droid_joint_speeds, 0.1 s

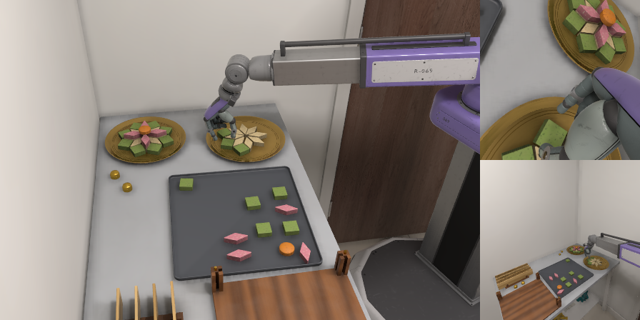R joints 39 82 213 -1 -64 3, 627 -445 875, -24 21 -95, 71 -62 -32, 24, tips 15 18 122, 15 77 123, 6 36 86, -8 32 78, -18 32 70. Torso joints 696. Camera 1209 662 1753, -40 -68 -61, -87 49 2

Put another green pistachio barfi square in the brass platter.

[-0.27, -0.01, 0.000, -0.01, 0.36, 0.05, 0.73, 0.000, 0.000, 0.000, 0.000, 0.000, 0.000, 0.000, 0.000, 0.000, 0.000, 0.000, 0.000, 0.000, 0.000, 0.000, 0.000]
